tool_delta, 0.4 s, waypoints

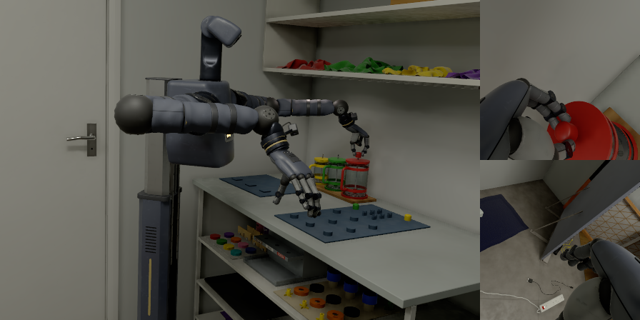R 153 325 1170, 0 100 0, 74 0 -67, 96, tips 15 -12 123, 21 106 124, 4 106 125, -13 107 122, -28 104 102. L 545 354 2190, -1 100 0, -96 -1 -27, 18, tips 15 -29 124, 24 -63 125, 6 -62 125, -10 -43 56, -22 -42 51. Base. Camera 565, 1 19 98, 100 -5 0

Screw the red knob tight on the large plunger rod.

R501501500500500500500 L500498503500499586485t501488496i499507498m499506497r500499500l500500500 B500500500
